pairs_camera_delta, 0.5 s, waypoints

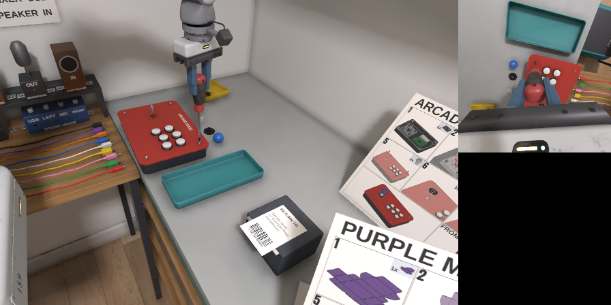R -74 -163 710, -5 77 64, -68 44 -58, 31. Base. Camera 554, 6 -77 -63

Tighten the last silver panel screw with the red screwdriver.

position x=-1 y=+3 z=+0 rotation rx=-3.5 ry=+52.4 rz=+44.1 grip=-9 | base forward=-1 left=+0 turn_left=+0.0
